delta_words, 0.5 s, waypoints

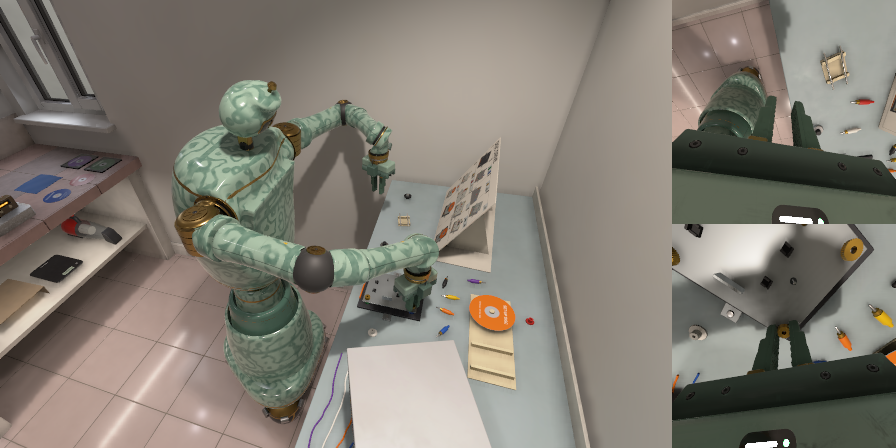R 172 816 632, 0 100 0, 85 0 52, 15. L 115 724 1084, 1 100 0, 73 -1 -68, 21. Base. Camera 857, -3 63 78, 100 5 0

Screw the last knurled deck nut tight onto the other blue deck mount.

R near 1 cw 65 close 6 B500500500
